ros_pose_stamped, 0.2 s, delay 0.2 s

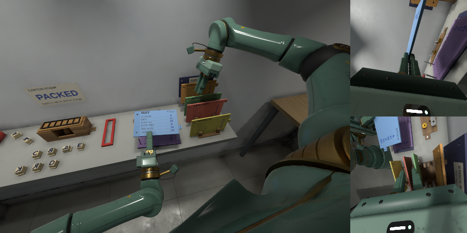R 464 -381 199, -4 37 -93, 92 -35 -18, 18. L 438 -128 101, 85 -44 28, 27 -9 -96, 4. Base. Head -33 46. Camera 134 -45 514, 58 -38 -72, -55 -83 0
right_pose: {position: {x: 0.4637, y: -0.3809, z: 0.1992}, orientation: {x: -0.817, y: -0.545, z: -0.085, w: 0.167}}
right_gripper: {position: 0.0185}
left_pose: {position: {x: 0.4376, y: -0.1285, z: 0.1014}, orientation: {x: -0.303, y: 0.519, z: -0.674, w: 0.430}}
left_gripper: {position: 0.0042}
base: {forward: 0.0000, left: 0.0000, turn_left: 0.000}
head: {pan: -0.584, tilt: 0.799}

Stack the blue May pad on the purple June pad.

right_pose: {position: {x: 0.4597, y: -0.4288, z: 0.1669}, orientation: {x: -0.811, y: -0.566, z: -0.123, w: 0.085}}
left_pose: {position: {x: 0.4502, y: -0.1314, z: 0.0777}, orientation: {x: -0.366, y: 0.589, z: -0.612, w: 0.381}}
left_gripper: {position: 0.0002}
base: {forward: 0.0000, left: 0.0001, turn_left: 0.000}
